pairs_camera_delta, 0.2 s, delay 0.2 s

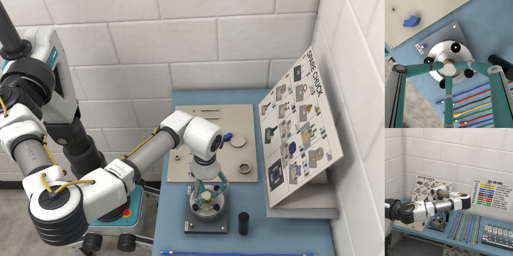R 43 206 1104, 5 63 77, 48 67 -58, 25, tips 0 -19 199, 16 10 199, -17 10 199. Base. Camera 1073, -9 -64 -76

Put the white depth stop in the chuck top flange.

position x=+0 y=+7 z=+8 rotation rx=+0.1 ry=+0.0 rz=-0.1 grip=-15 thumb thumb_x=+0 thumb_y=+7 thumb_z=-2 index index_x=-10 index_y=-6 index_z=-3 middle middle_x=+10 middle_y=-6 middle_z=-3
